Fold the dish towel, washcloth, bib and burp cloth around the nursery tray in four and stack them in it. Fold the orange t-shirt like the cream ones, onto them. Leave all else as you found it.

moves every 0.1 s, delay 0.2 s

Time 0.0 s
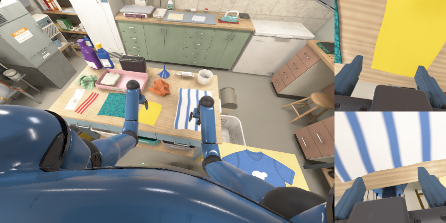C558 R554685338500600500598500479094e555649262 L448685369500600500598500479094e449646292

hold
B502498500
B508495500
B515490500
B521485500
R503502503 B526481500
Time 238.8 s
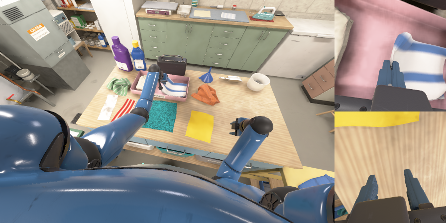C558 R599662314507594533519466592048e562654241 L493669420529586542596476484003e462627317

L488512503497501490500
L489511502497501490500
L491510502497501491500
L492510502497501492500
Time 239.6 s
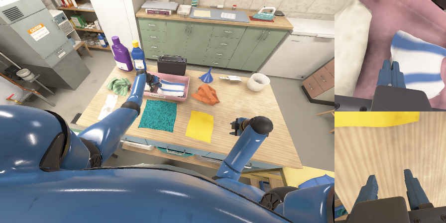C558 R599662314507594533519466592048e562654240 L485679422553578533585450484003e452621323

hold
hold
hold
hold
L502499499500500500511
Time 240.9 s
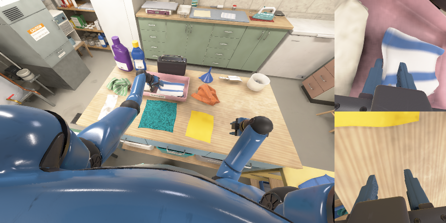C558 R599662314507594533519466592048e562654241 L487678422554577533584447485028e452621323

L494490499
L491486499
L490484499
L491484499
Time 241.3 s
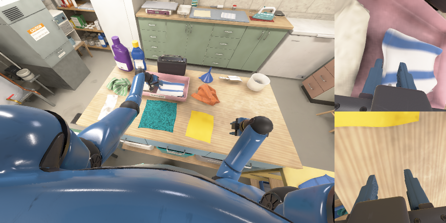C558 R599662314507594533519466592048e562654241 L484673422554577533584448485028e451622323

L492486499500501500500
L493488500502503503500
L493490499503504506504
L493490497504506508500
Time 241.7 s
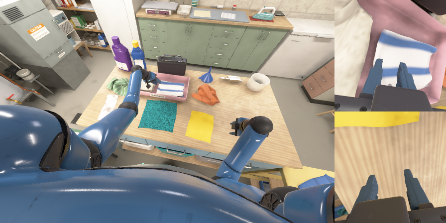C558 R599662314507594533519466592048e562654241 L481668421554578533584449482028e450623322

L493489496505507509507
L492489495505508510500
L491489494506509511505
L490488493506510512500
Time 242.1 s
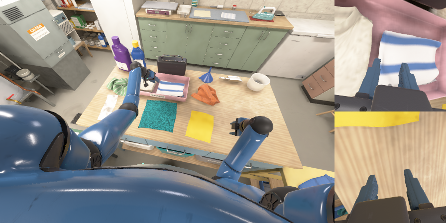C558 R599662314507594533519466592048e562654241 L477663420546582533588463470035e450624321

L490489492506510513503
L490491491507510513500
L491492490507510513504
L491493489507510513500
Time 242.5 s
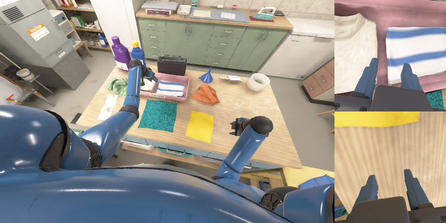C558 R599662314507594533519466592048e562654240 L472658416533587536587487452047e451628318

L491494488506510512500
L491496488505511512500
L491497487505512512503
L492500484503513511500
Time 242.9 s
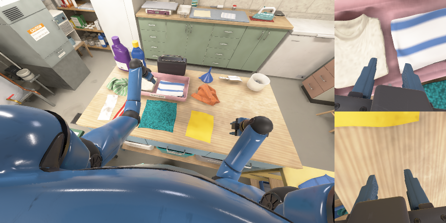C558 R599662314507594533519466592048e562654241 L468656410523589540578508438050e452632313

L493500483500514509500
L493501481498515508500
L492502479497516508500
L492503477496516508500
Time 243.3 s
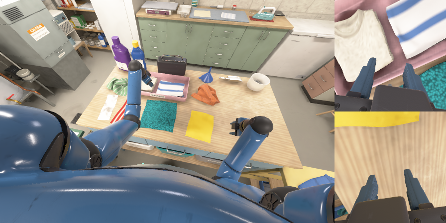C558 R599662314507594533519466592048e562654241 L465656402519592535560518422049e452635309

L492503477497515508500
L493503476497515508500
L493504475497514507500
L493505477497513506500
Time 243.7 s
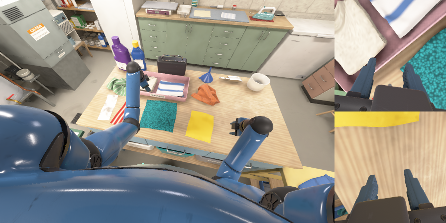C558 R599662314507594533519466592048e562654241 L461658392515595527537520409049e451638305

L494506478497512506500
L495505480497511506500
L496505483498509505500
L497503490499505502500
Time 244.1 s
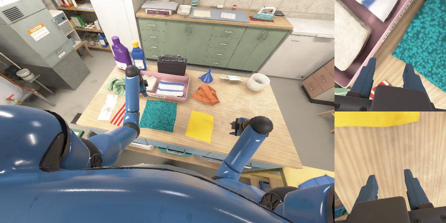C558 R599662314507594533519466592048e562654241 L459660383511597522521519404049e451642300

hold
hold
hold
hold
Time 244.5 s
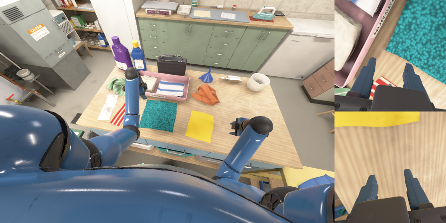C558 R599662314507594533519466592048e562654241 L458661381510597520516519403049e451643299

hold
R500495500e500495500 L500495500e501495500
R500487500e500487500 L500486500e501486500
R500479500e500480501 L500479500e501480501
R500475499e501479502 L500476499e501478502
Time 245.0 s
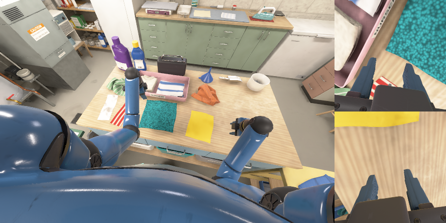C558 R599661314507594533519466592048e562654241 L458660381510597520516519403049e451642299

R500475499e501479502 L500475499e501479502
R500477500e501480502 L500477500e500479501
R500482500e499480499 L500482500e500481499
R500490500e497483496 L500490500e500484497
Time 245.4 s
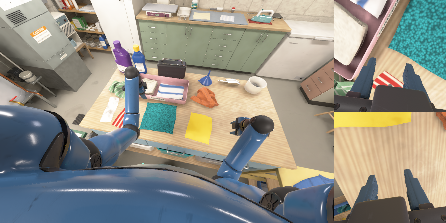C558 R599660314507594533519466592048e563654242 L458659381510597520516519403049e451642300

R500497500
hold
hold
hold
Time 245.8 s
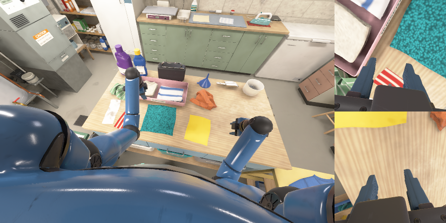C558 R599662314507594533519466592048e562654241 L458661381510597520516518403049e451643299

hold
R487501504499500500500 L500502496499501501500
R473503509498500500503 L500504491499502501500
R466505512497500501500 L500506489499502501500
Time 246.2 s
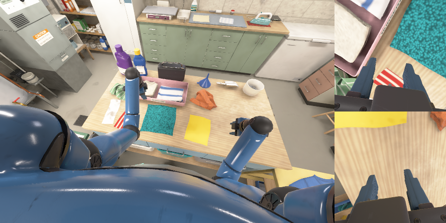C558 R599662315507594533519466592048e561654240 L458661380510597520516518403049e451643298

R463506513497499501500 L500508488498503501500
R461507514497499501500 L500509487498503501500
R459508515497500501500 L501509487498503502503
R457508515497500501500 L501510486498503502500
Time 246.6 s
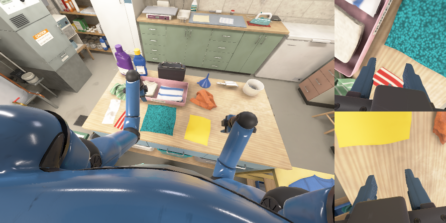C558 R583664320507596528518471594051e559654242 L459664376509598517511516402049e451645294

R456509515496499501500 L500511486498504501500
R456510516496499501500 L500512486498504501500
R456510516496499502500 L500512487498504502500
R456511516496499502500 L501513487497504502500
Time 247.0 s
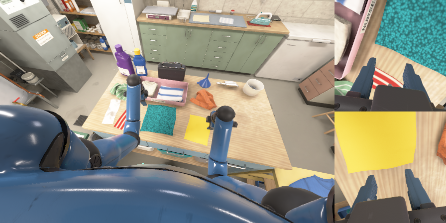C558 R561669328506597522518477596051e556654247 L459670369507599514505513401052e451647289

R457512516496499502500 L501513487497504502500
R459513515496499502500 L500514487497504502500
R462513514495499502503 L500513488497504502500
R464513513495500501500 L500514489497504502500
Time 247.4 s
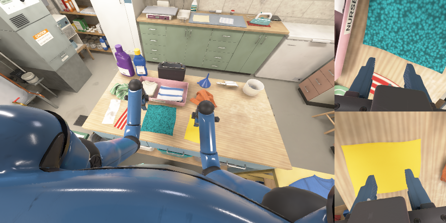C558 R544674334504599516517483597051e552652255 L459675363505599510499510400052e452649284

R466514513496500501500 L500515491497504502500
R469514512496499502500 L500514492497505502500
R473514510495499502500 L500514493497505502503
R477514509496499501500 L500515494498504501500
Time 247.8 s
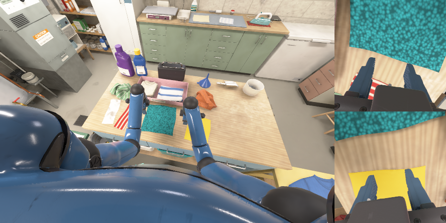C558 R529681340502600509517491598054e546648263 L459682359502600505493505400052e452650281

R479514509496499501500 L500514496498504501500
R482514508497500502500 L500513497498503502500
R485514506498500501500 L500513499498502501500
R487514506 L500514499
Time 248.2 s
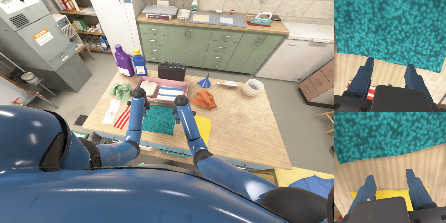C558 R518687344501600502516498599054e542645269 L459688357500600501486501401055e452651279

R489513506 L499513500
R491513505500500501500 L500512500
R492513504 L500512499
R493512504 L500512499
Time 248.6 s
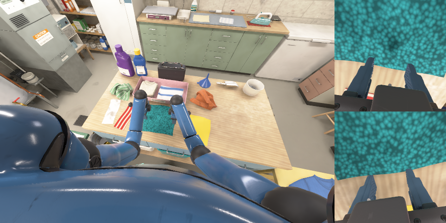C558 R513693347500600500516500599054e540643272 L459694357500600499485499401055e452651279

R495511503 L500510500
R497511502500500500500 L500509500
R498509502 L500507500
R499505501 L500504500
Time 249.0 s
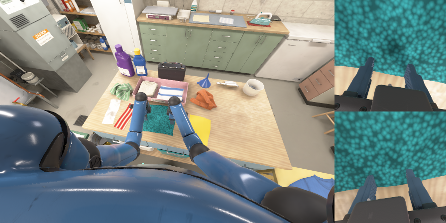C558 R510699348500600500516500599054e539642274 L459699357500600499485499401055e452651278

L500501500500501501497
hold
L500502500500500500500
L500502500500500500509
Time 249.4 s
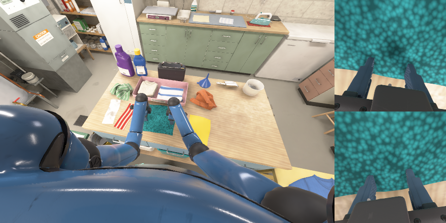C558 R509701349500600500516500599054e538642275 L459701357499600500484500401055e452651278

hold
hold
hold
hold
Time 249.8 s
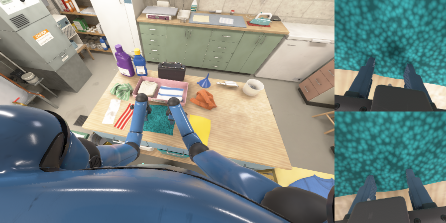C558 R509701349500600500516500599054e538642275 L459701357499600500484500401054e452652278

hold
hold
R500501500500500500493 L499501500500500500493
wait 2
R500502500500500500504 L500501500499500500504
L500501500500500500505
hold
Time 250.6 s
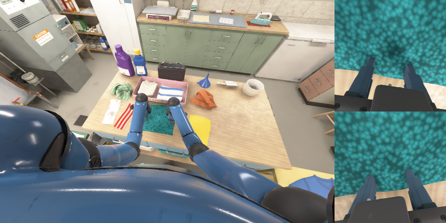C558 R509701349500600500516500599048e538642275 L459701357499600500484500401047e452651278

hold
R500501500500500500492 L500501500499500500492
hold
hold
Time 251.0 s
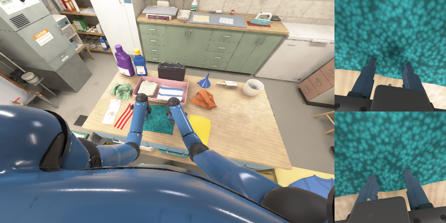C558 R509701349500600500516500599048e538642275 L459701357499600500484500401040e452652278

hold
R501501499499500500493 L499501500500500500493
hold
R501501500500500500500
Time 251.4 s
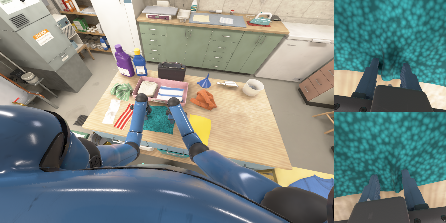C558 R509701349500600500515500599033e538642275 L459701357499600500484500401033e452652278

hold
hold
R500502500500500500492 L500501500500500500492
hold
hold
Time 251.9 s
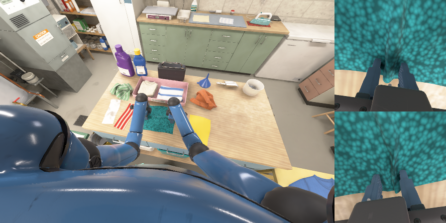C558 R509701349500600500515500599027e538642275 L459701357499600500484500401027e452652278

hold
R500501499500500500493 L500501500500500500493
hold
hold
hold
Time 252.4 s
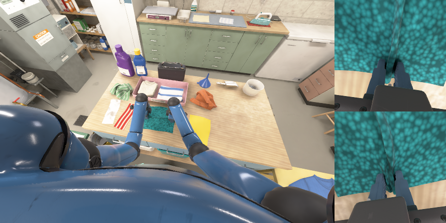C558 R509701349500600501515499599019e538642274 L459701357499600500484500401019e452652278

R501501500499500500493 L500501500499500500493
hold
hold
hold
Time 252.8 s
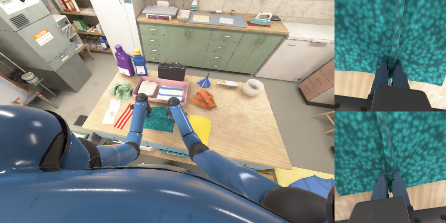C558 R510701349500600500515500599013e538642275 L459701357499600500484499401012e452651278

R500501500500500500494 L500501500500500500494
R500501500500500500494 L500501500500500500494
hold
hold
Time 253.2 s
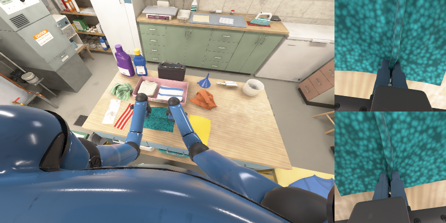C558 R509700349500600500515500599008e538642275 L459701357499600500484500401008e452651278

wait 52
R501499499 L499499499
R501493499e500492499 L499492499e500491499
R500484500e500482500 L500483500e500482499
R500477500e500478500 L500477501e500478500
R500476499e500479500 L500477499e500479500
R500479499e500480500 L500479499e500480500
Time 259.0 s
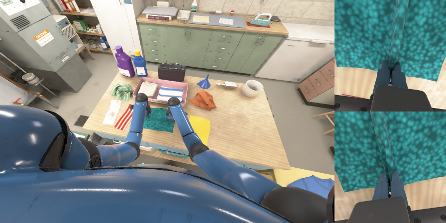C558 R509700349500600500515500599008e538641274 L459700357500600500484500401007e452650278

R500486500e500482500 L500485500e500482499
hold
hold
hold
